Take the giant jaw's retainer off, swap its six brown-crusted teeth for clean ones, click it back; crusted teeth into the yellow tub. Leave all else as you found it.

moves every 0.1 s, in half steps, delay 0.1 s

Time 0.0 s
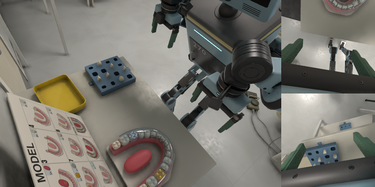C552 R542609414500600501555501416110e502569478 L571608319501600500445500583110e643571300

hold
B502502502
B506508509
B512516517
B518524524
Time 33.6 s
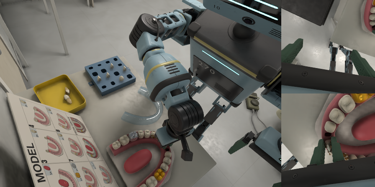C552 R548648309500600500409500458016e520582380 L593608281501600500431500572110e667571274

R500478500
R498458500
R498438500
R482436506500498502500
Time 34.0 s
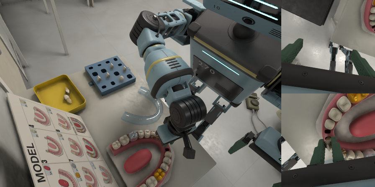C552 R548641309500600500409500458016e521580381 L593608281501600500431500572110e667571274

R448450519499496504500
R419466528499494506500
R404480533499494506500e460484548
R399492536498492508500
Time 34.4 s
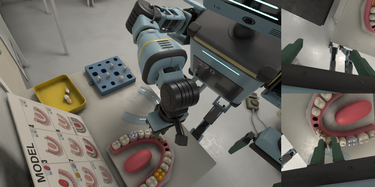C552 R535631313497600499411497455016e517575387 L593608281501600500431500572110e667571274

R399496534498492508500
R397500535498492508500
R397502535496492509500
R399504536496490509500
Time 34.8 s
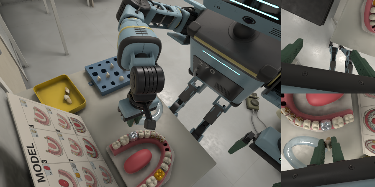C552 R513630320492600496414491450016e508574398 L593608281501600500431500572110e667570274

R399506534496490509500
R397508535496492509500
R397510535496492509500e476508548
R399512534496490509500e480508540
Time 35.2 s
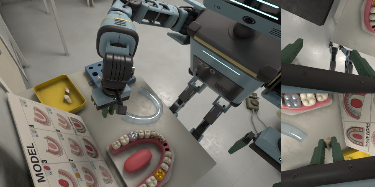C552 R490632328486599492419484444016e500576409 L593608281501600500431500572110e667570274

R399512534496490507500
R401516534496492507500
R399520536494492507500
R401522534494492507500
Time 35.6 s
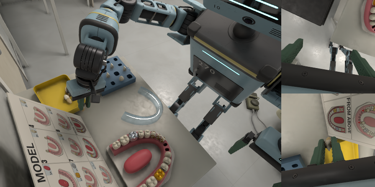C552 R468635335481597487424477439016e496580417 L593608281501600500431500572110e667571274

R402526532496492507500
R413534531496494507500
R428544524497496505500
R455550516497496503500
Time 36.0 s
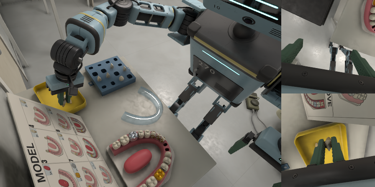C552 R448642342477596483429472436016e493586422 L593608281501600500431500572110e667571274

R482550506
R498538501
hold
hold
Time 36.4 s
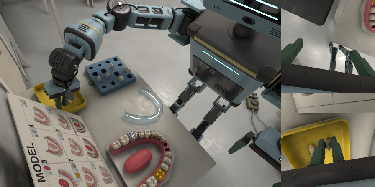C552 R444651344476595482430470435016e492592422 L593608281501600500431500572110e667571274

hold
R500500500
R500500500500500500516
hold
hold
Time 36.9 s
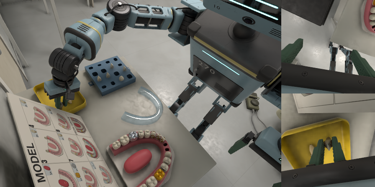C552 R444651344476595482430470435026e492592422 L593608281501600500431500572110e667571274

hold
R500496500
R500476498
R501452502
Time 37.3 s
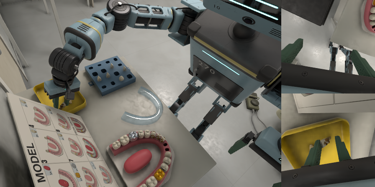C552 R444650344476595482430470435032e492592422 L593608281501600500431500572110e667571274

R517444525502502499500e499464529
R535450552503504495500e494462558
R548462573506504493500e494468579
R558476586507504489500e496476587
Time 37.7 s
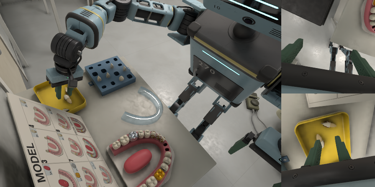C552 R449639351478596484428473436032e492585429 L593608281501600500431500572110e667571274

R561486591507506487500
R563492591509506488500
R565498591509506488500
R564500593509506488500
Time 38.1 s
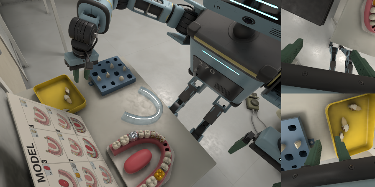C552 R462636371485598490424482438032e491582448 L593608281501600500431500572110e667571274

R564502593509506488500e515506584
R564508593507506487500e519512585
R565514591507506487500e521522583
R561520591509506488500e524528580
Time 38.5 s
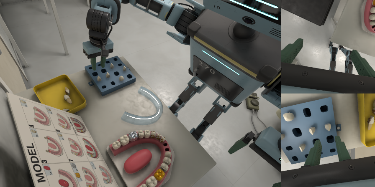C552 R476637391493600495420492440032e494584467 L593608281501600500431500572110e667571274

R552532576507506489500e523532567
R542542557506504493500e519530550
R523546532503502495500
R507542512
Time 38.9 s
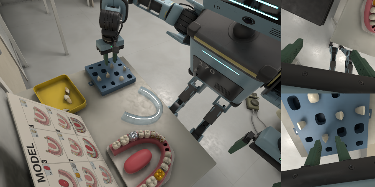C552 R487645406499600500418499443032e499590482 L593608281501600500431500572110e667571274

R501532502
R500524500
hold
hold
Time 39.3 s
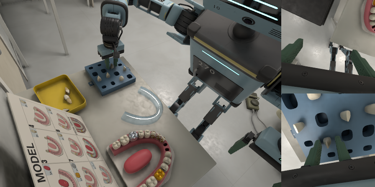C552 R487651406500600500418500443032e500593483 L593608281501600500431500572110e667571274

hold
R500500500500500500468
hold
hold
hold
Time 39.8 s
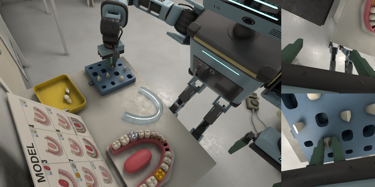C552 R487651406501600500418500443017e500593483 L593608281501600500431500572110e667571274

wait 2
R499494498
R499480498
R499458498
R498438500500500502500
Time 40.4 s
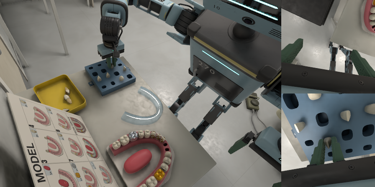C552 R487649406501600500418501443016e500593483 L593608281501600500431501572110e667571274

R508432485500502502500
R524438460500506500500e488458462
R538452437500508500500e482452444
R548466421500510500500
